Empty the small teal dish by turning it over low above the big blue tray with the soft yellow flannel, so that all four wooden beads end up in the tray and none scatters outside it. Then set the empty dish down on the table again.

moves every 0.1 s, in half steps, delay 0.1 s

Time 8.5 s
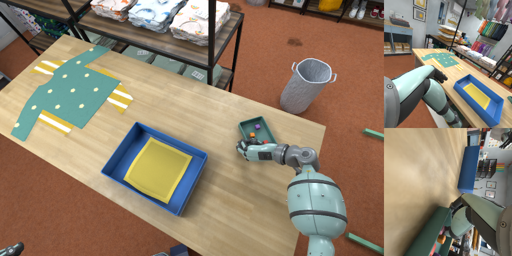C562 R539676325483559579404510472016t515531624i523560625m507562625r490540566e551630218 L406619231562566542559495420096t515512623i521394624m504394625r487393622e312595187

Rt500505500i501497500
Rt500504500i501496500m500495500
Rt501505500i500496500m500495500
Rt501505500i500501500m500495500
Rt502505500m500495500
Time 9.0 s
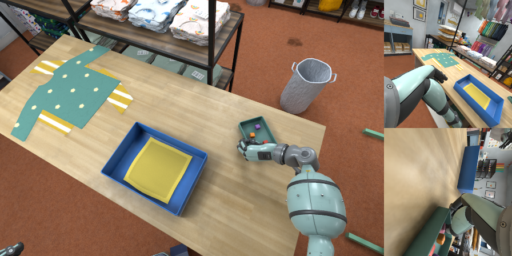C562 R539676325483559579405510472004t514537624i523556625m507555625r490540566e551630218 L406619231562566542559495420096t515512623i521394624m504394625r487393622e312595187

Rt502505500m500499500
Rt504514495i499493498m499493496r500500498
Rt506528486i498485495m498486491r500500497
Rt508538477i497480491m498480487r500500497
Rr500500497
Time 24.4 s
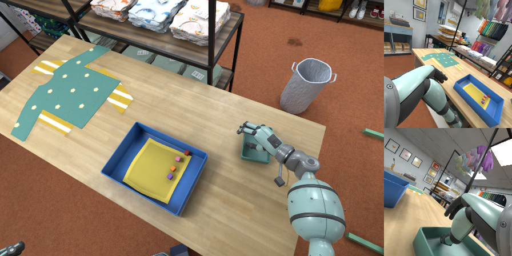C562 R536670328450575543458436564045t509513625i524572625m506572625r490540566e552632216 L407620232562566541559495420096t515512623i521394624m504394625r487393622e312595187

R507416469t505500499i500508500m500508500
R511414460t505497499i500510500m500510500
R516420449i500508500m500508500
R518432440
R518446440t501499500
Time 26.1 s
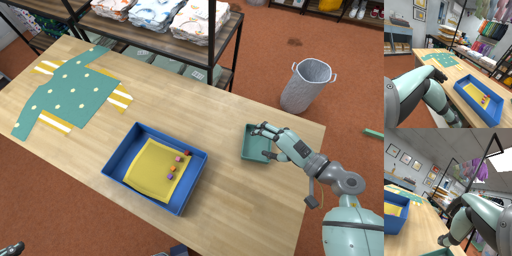C562 R541642310450575543458435564060t515509624i524584625m506584625r490540566e563626195 L407620232562566541559495420096t515512623i521394624m504394625r487393622e312595187

done
